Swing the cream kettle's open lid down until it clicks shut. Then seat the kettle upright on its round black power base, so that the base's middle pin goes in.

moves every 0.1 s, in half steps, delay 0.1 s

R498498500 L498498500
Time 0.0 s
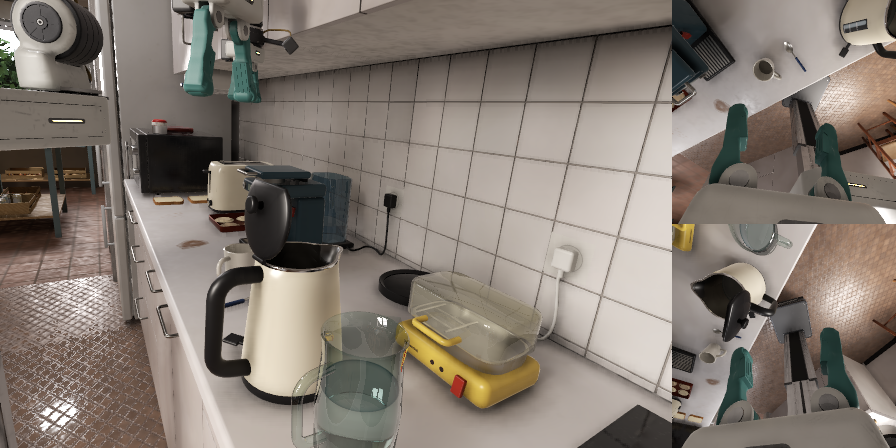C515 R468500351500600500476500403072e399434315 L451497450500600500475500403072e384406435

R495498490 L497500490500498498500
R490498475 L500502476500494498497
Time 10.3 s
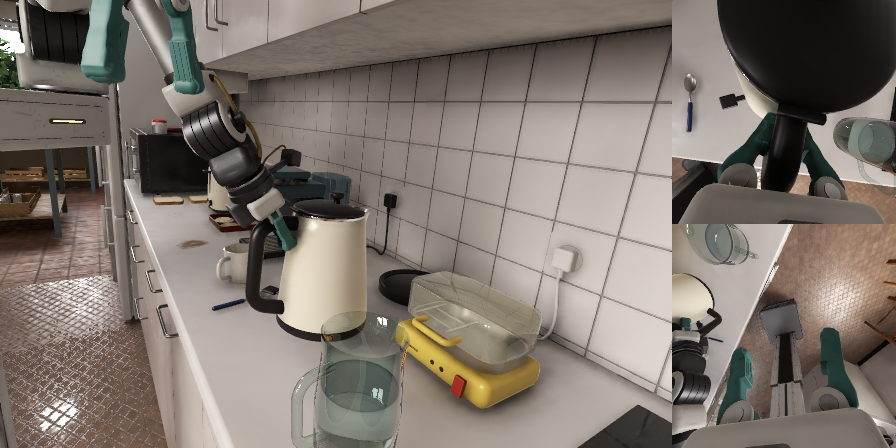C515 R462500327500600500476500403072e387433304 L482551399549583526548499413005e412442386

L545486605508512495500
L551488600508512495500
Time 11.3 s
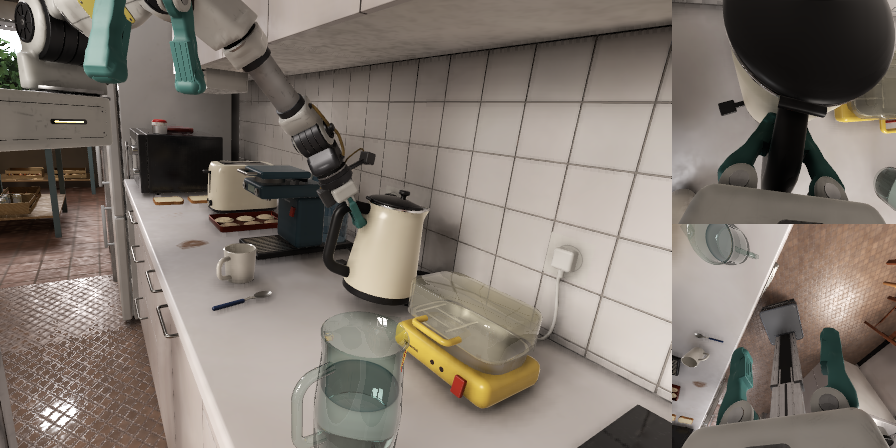C515 R462500327500600500476500403072e387432304 L515554446553584514524501403004e435459404

L576494570501514492500e535560575
L565494561503512492500
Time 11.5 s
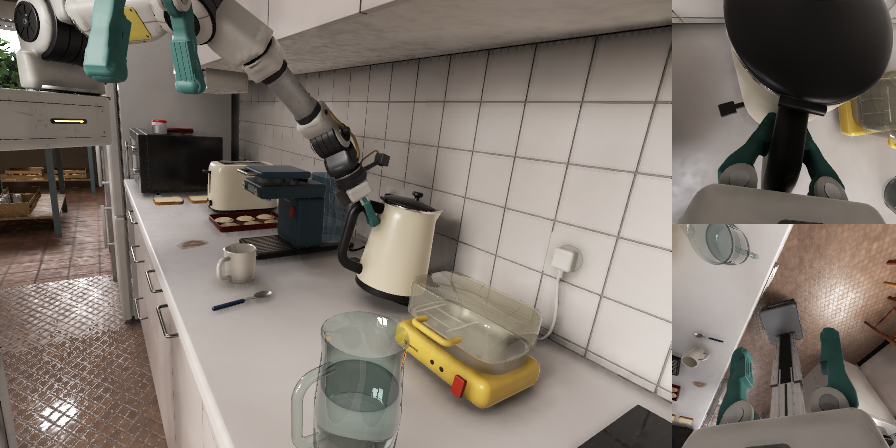C515 R462500327500600500476500403072e387432304 L523555453553584511519501402004e439465411

L552492548503508494500
L535492533504506496500
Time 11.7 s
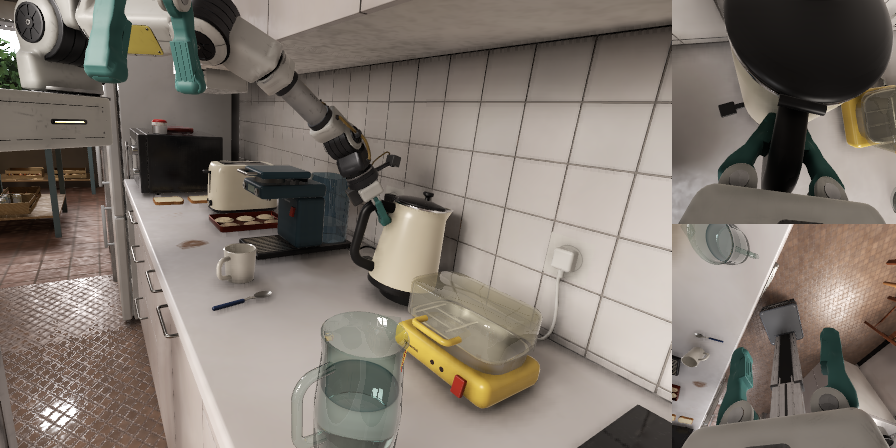C515 R462500327500600500476500403072e387432304 L530555460555583509515501401004e442471419

L524492518
L511492507
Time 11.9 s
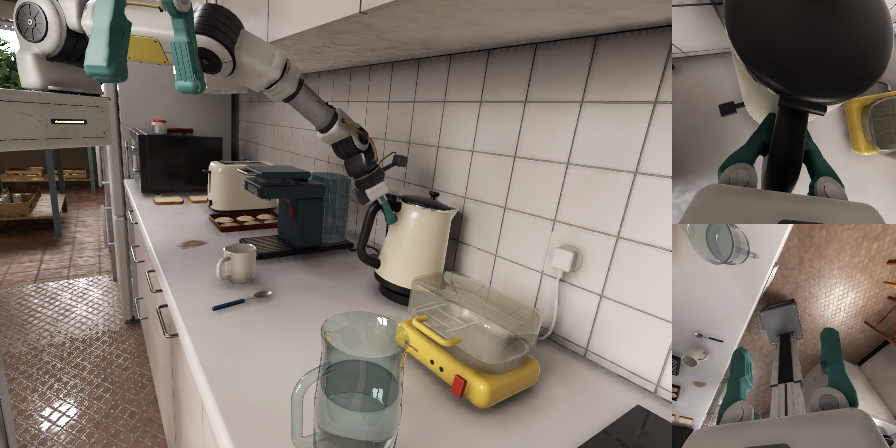C515 R462500327500600500476500403072e387432304 L533556463555583508513501401003e442475424

L502492500500500496500
hold
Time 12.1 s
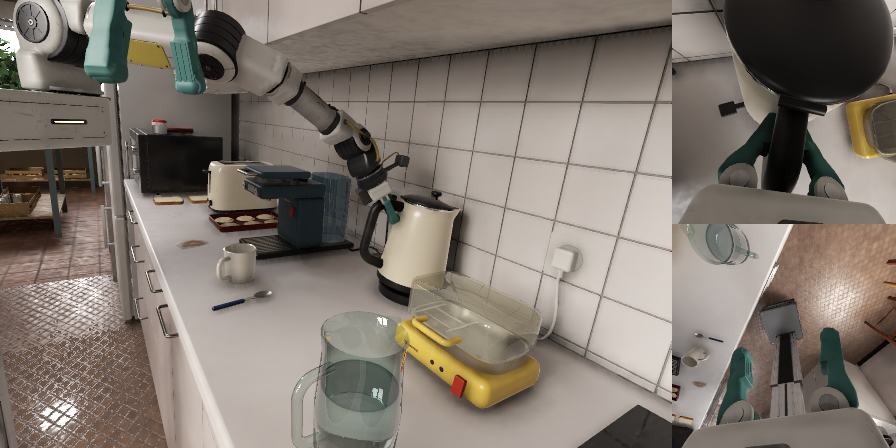C515 R462500327500600500476500403072e387433304 L534556464556583509513502401003e443477426

hold
hold
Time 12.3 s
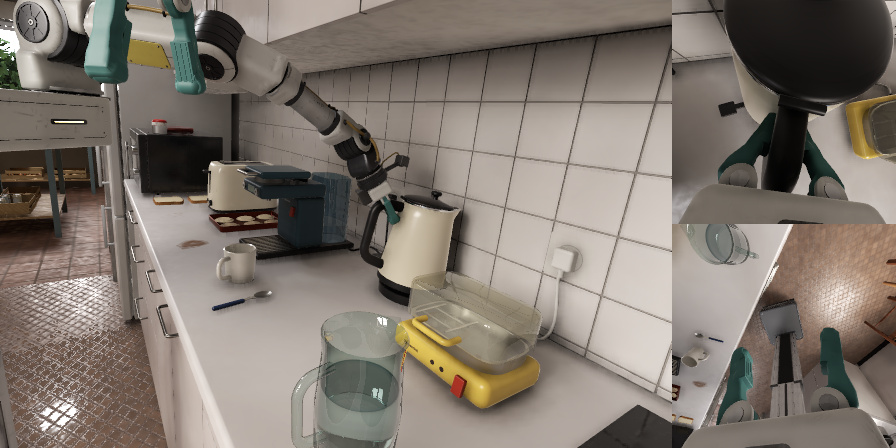C515 R462500327500600500476500403072e387433305 L534556464556583509513502401003e443477426

L508490495
L518490494
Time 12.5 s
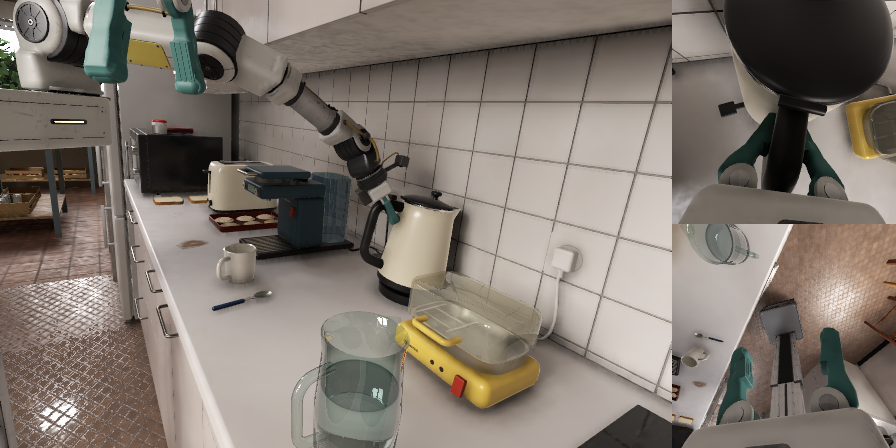C515 R462500327500600500476500403072e387433305 L534556464556583509513502401003e443477426

L520492494
L516496495
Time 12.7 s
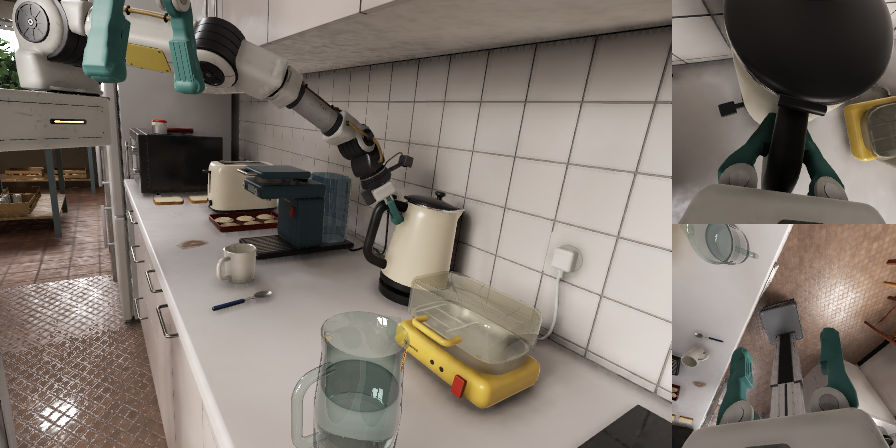C515 R462500327500600500476500403072e387433305 L537556463556583508513501401003e443479428

L506498496500500496500
L494500499499500494500
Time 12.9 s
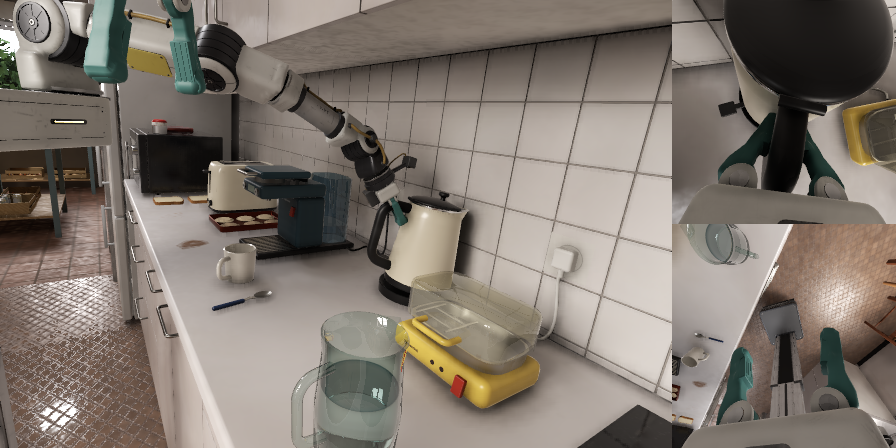C515 R462500327500600500476500403072e387433304 L539556463556582508513501401003e443481429

L486502499499500492500
L482502498501500490500
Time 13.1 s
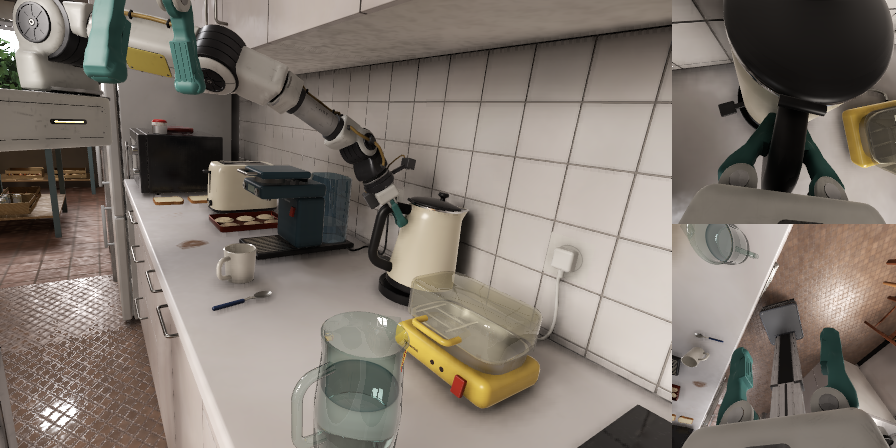C515 R462500327500600500476500403072e387433304 L538557463559581508513501401003e443481429

L480502498501500490500
L480502498499500492500
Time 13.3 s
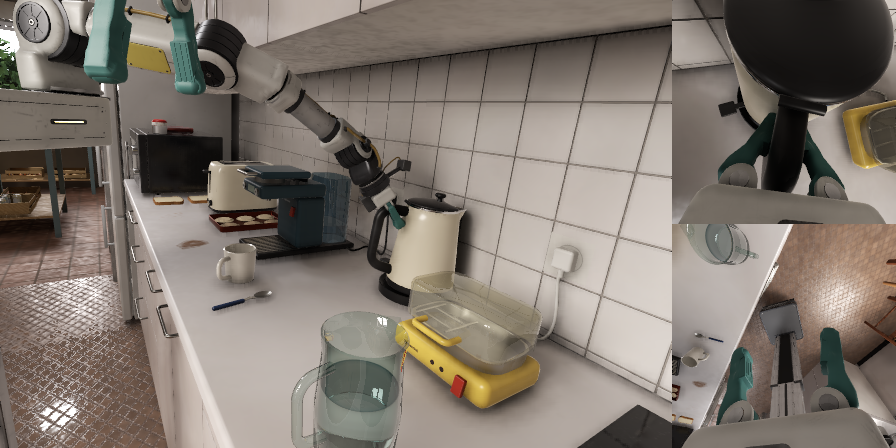C515 R462500327500600500476500403072e387433304 L537558463562578508512501401003e443480428

L482500500499500494500
L484498499
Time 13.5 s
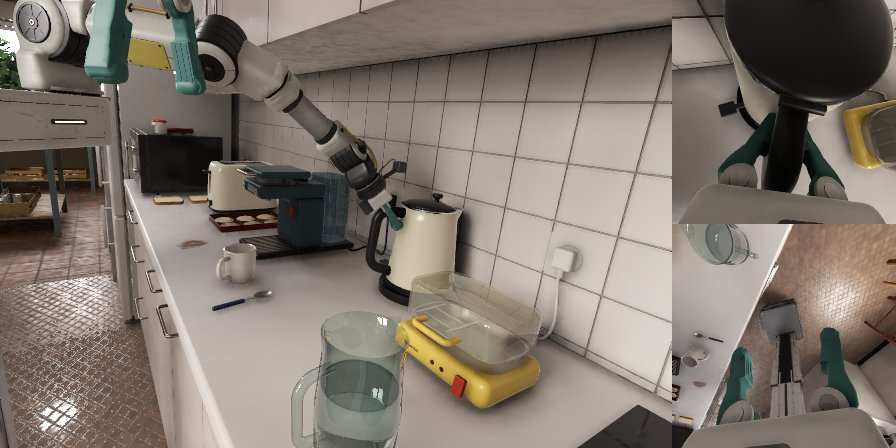C515 R462500327500600500476500403072e387433305 L536559463564577508512500401003e443478428

L488496501498498502500
L490506503495498510528
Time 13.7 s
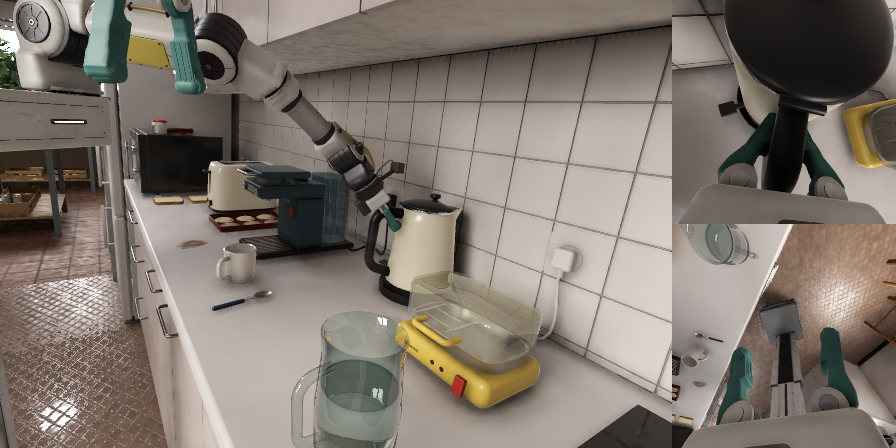C515 R462500327500600500476500403072e387433304 L535559463564576508512501401003e443477427

hold
hold
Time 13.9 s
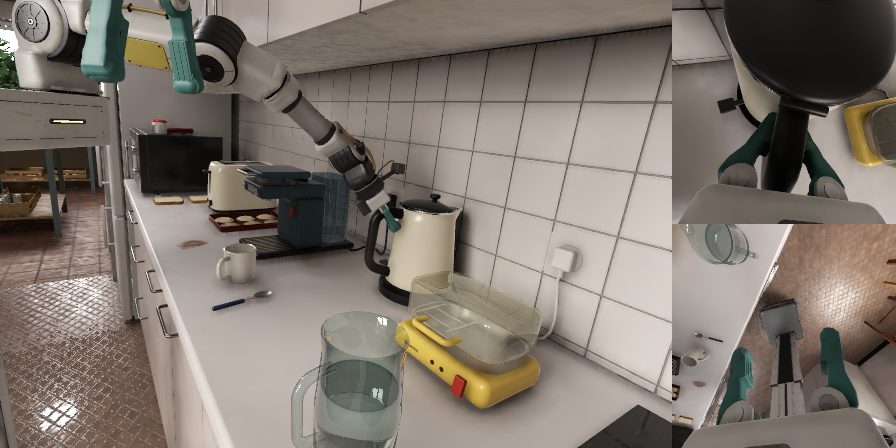C515 R461500327500600500476500403072e387432304 L535560463562578507512499401003e443478428

hold
hold
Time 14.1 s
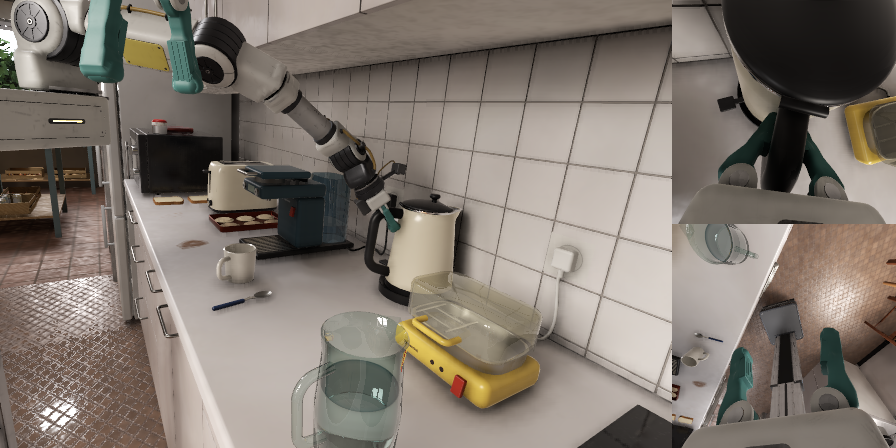C515 R461500327500600500476500403072e387433304 L535560463561579507512499401004e443479429

hold
hold
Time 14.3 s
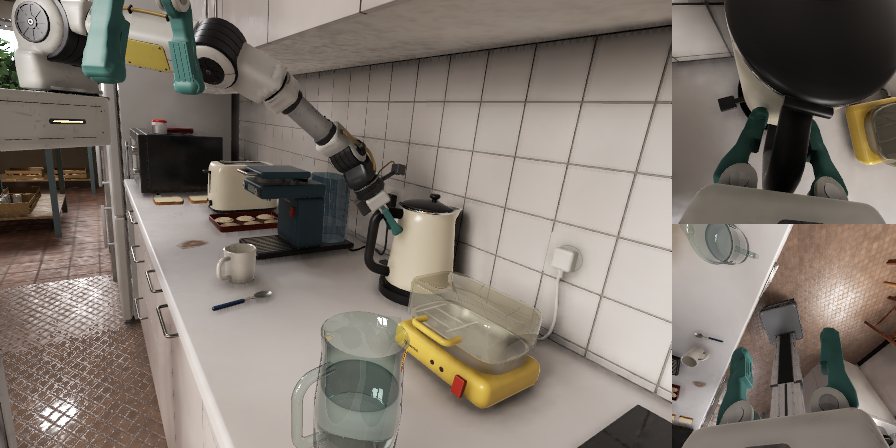C515 R462500327500600500476500403072e387433304 L535560463561579507513499401034e443479429

hold
hold
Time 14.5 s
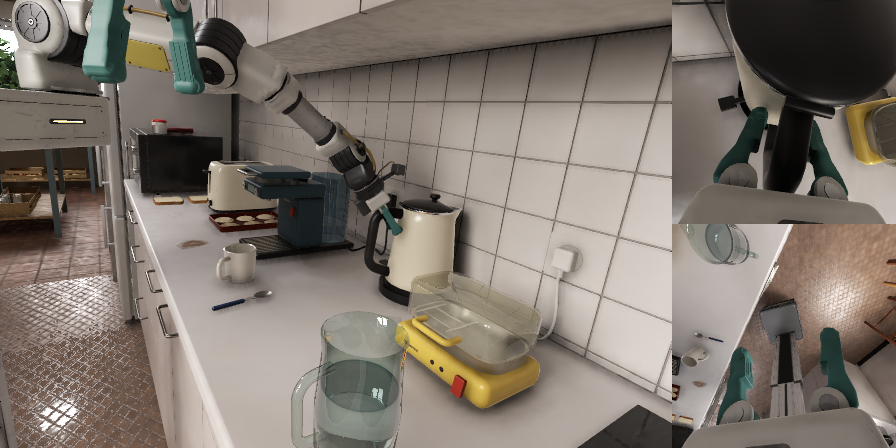C515 R462500327500600500476500403072e387433305 L535560464561579507513499401034e443479429

hold
hold
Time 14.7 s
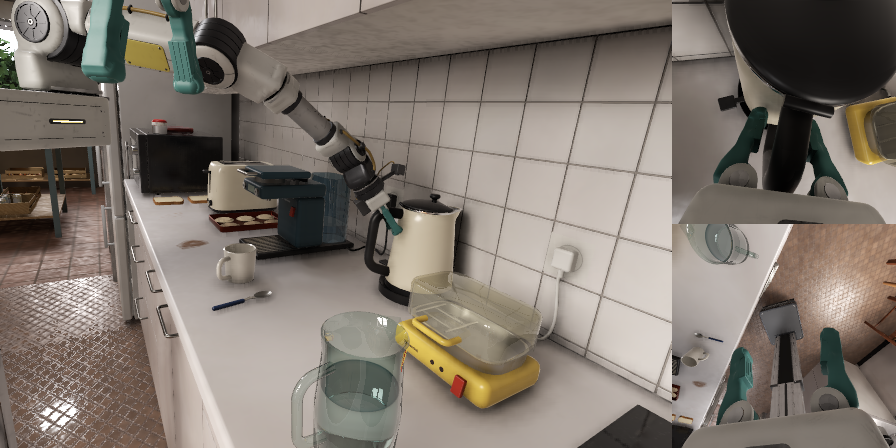C515 R461500327500600500476500403072e387433305 L535560463561579507513499401034e443479429

hold
L496496498
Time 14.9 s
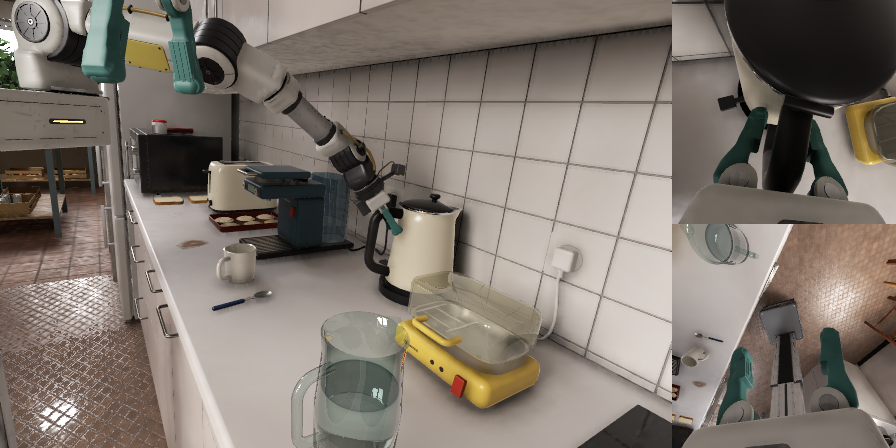C515 R462500327500600500476500403072e387433305 L535561463561579507513499401034e443479429

L494496497
hold
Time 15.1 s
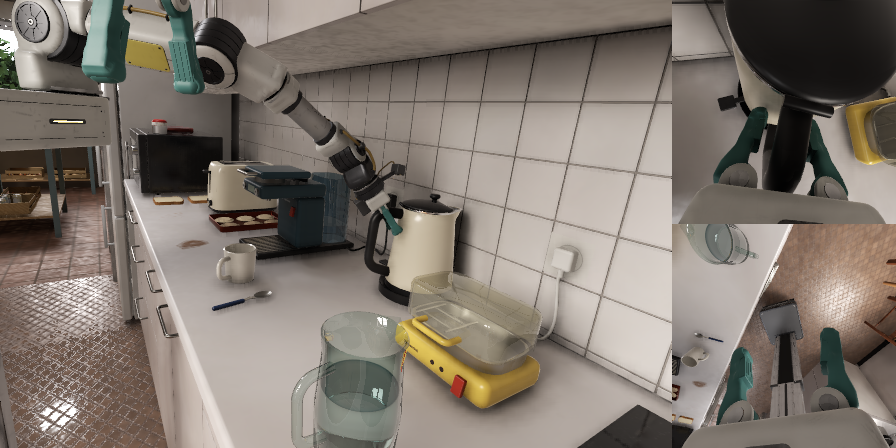C515 R462500327500600500476500403072e387433304 L535560463561579507513499401034e443479429

hold
hold
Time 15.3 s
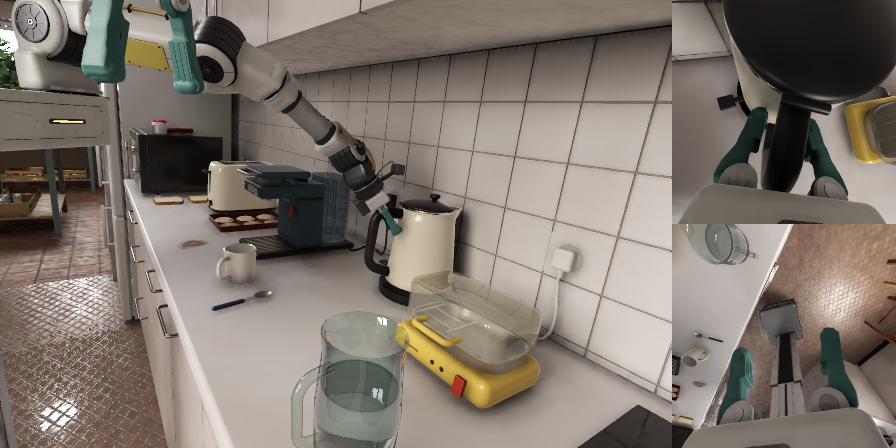C515 R461500327500600500476500403072e387433304 L534560463561579507513499401034e443479428

L490488499500500500503
L480478498500500500511
L465464495
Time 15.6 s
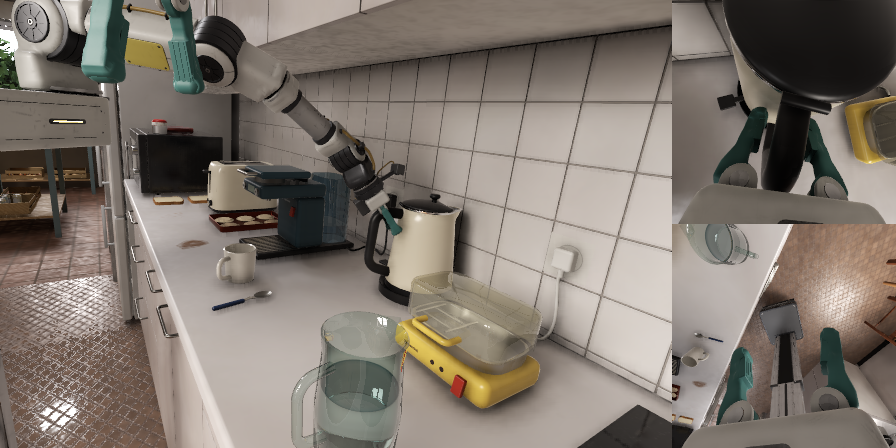C515 R462500327500600500476500403072e387433304 L534560463561579507513499401034e443478428

L451454492500500500512
L435446491
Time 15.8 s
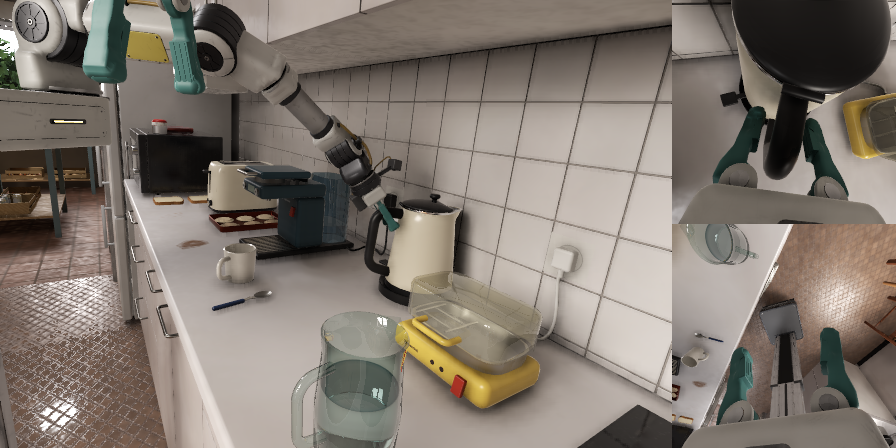C515 R462500327500600500476500403072e387433304 L531557463561579507513499401044e443473425

L427446490
L429452492
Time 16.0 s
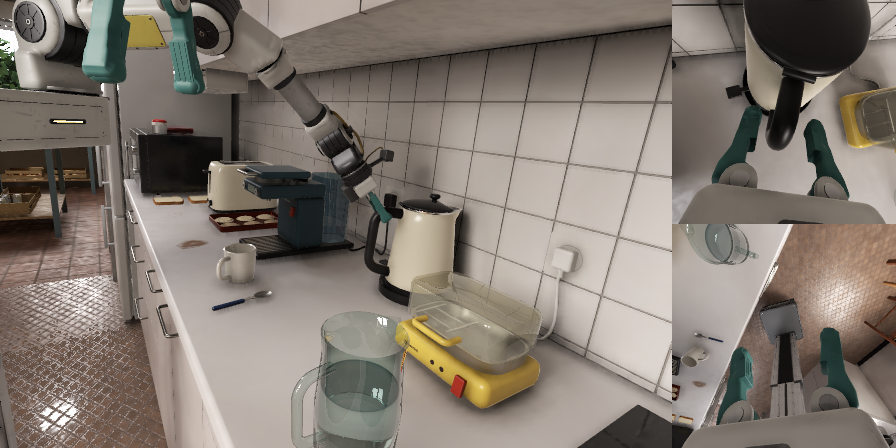C515 R462500327500600500476500403072e387433305 L525552462561579507513499401046e441464422

L439460493
L455472496
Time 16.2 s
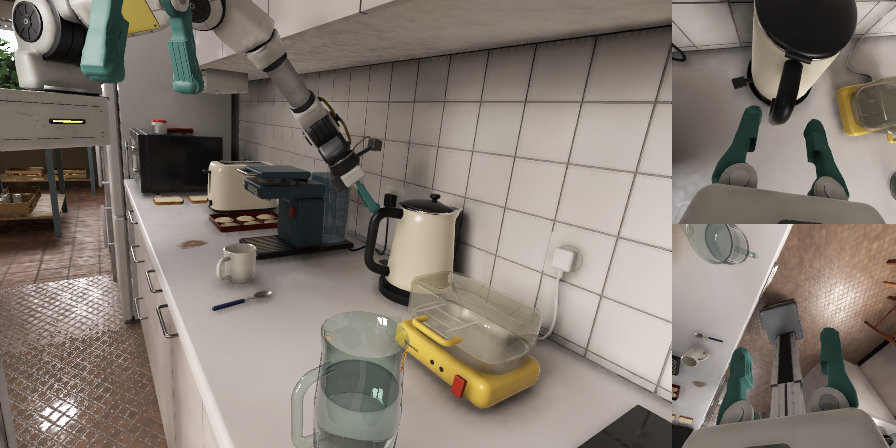C515 R461500327500600500476500403072e387433305 L518547461561579507513499401046e439457418

L472482496
L484490497
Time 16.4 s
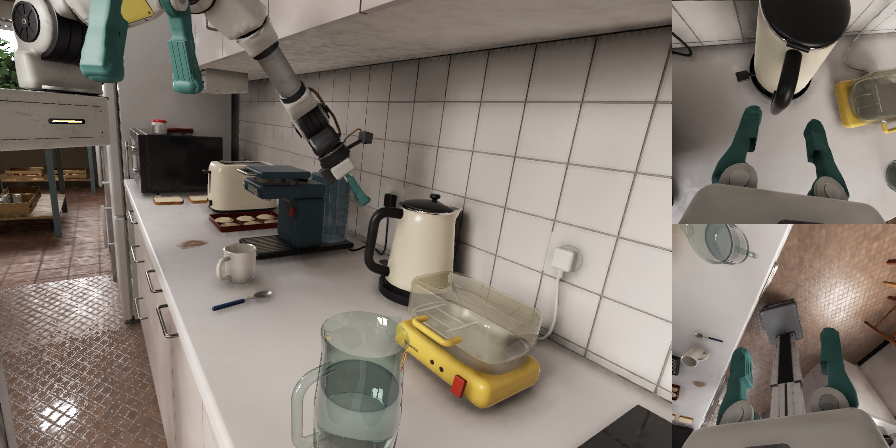C515 R461500327500600500476500403072e387433305 L514544460561579507513499401046e437453416

hold
hold
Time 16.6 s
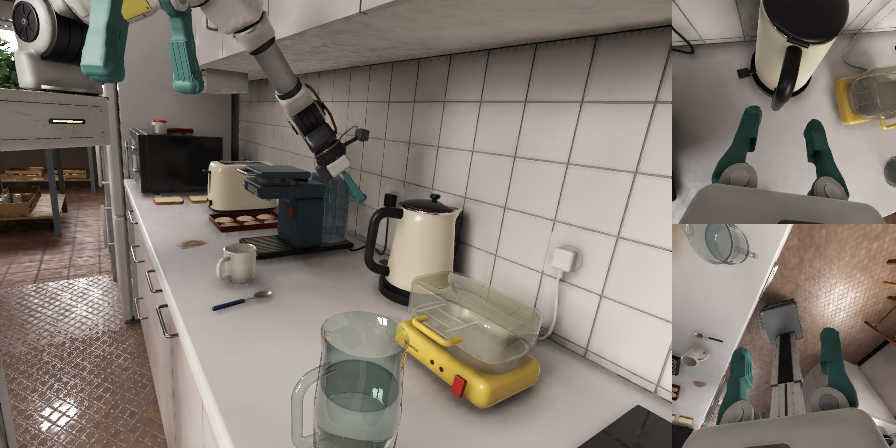C515 R461500327500600500476500403072e387433305 L512543460561579507512499401046e437451415

hold
hold
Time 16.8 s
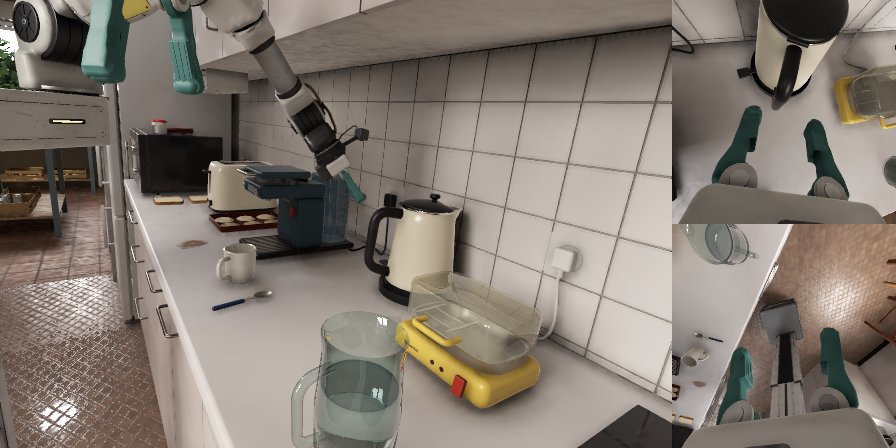C515 R462500327500600500476500403072e387433305 L512543460561579507512499401046e436451415

hold
hold
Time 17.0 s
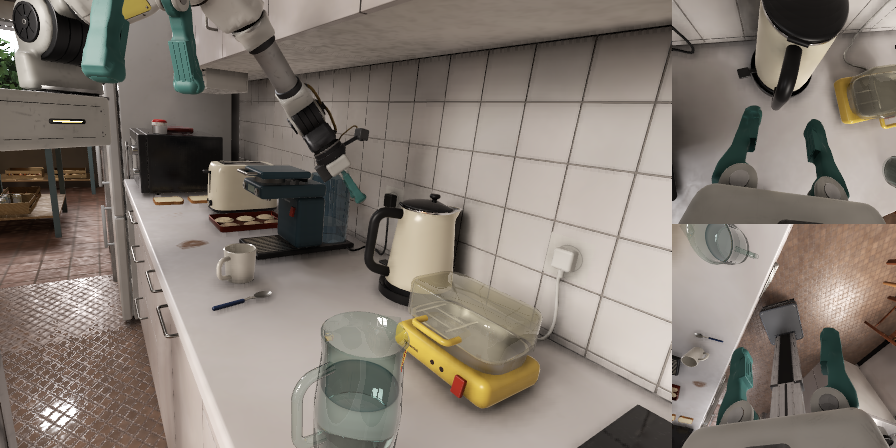C515 R462500327500600500476500403072e387433304 L512543460561579507513499401046e436451415

hold
hold
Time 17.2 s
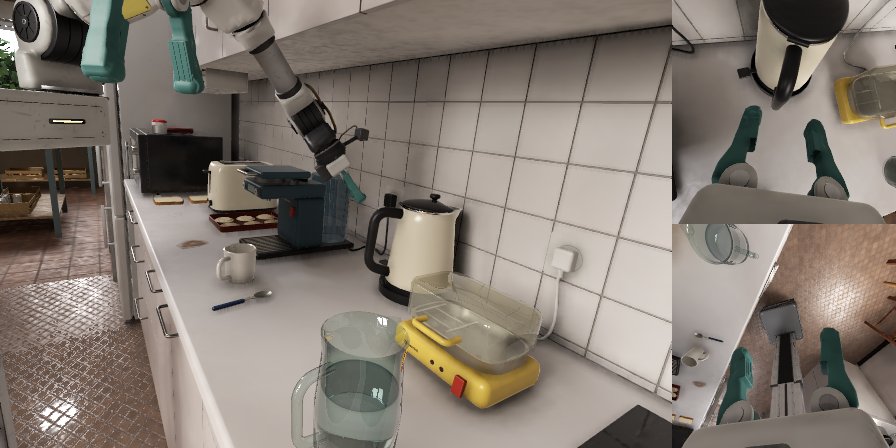C515 R461500327500600500476500403072e387433305 L512543460561579507513499401046e436451415

hold
hold
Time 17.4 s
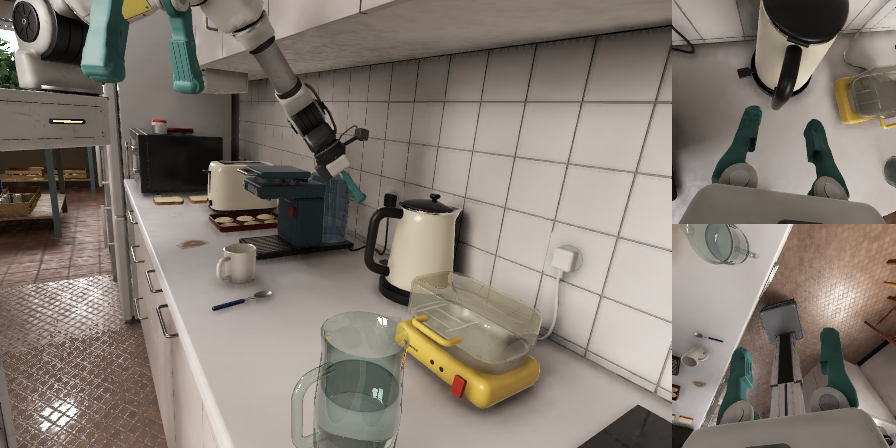C515 R461500327500600500476500403072e387433305 L512543460561579507513499401046e436451415

done
